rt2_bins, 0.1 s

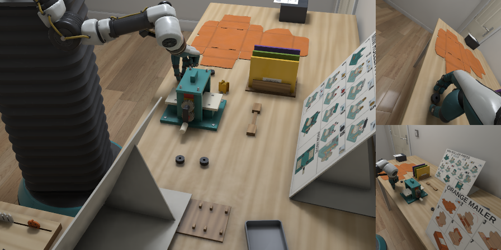R 494 -148 16, -1 0 -100, 49 87 0, 33, tips 15 22 124, 24 70 125, 6 70 125, -10 41 60, -22 40 53. Base. Camera 521 -1348 720, -1 79 -61, 100 0 -1

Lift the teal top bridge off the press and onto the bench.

0 128 128 129 128 128 128 176 128 128 128 128 128 128 129 127 128 128 128 131 128 127 131 128 128 128
